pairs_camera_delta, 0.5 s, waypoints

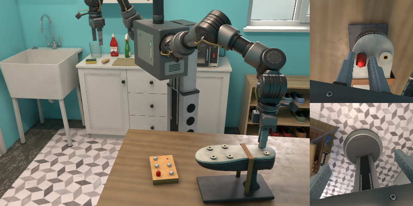R -306 -334 1517, 1 91 42, -44 -37 82, 110. L 371 135 983, 1 91 42, -19 41 -89, 24. Camera 726, -1 -91 -42

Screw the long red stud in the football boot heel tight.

R: position x=+0 y=+0 z=+0 rotation rx=+0.0 ry=+0.1 rz=+0.0 | L: position x=+0 y=+0 z=+0 rotation rx=-0.5 ry=-60.8 rz=-28.4
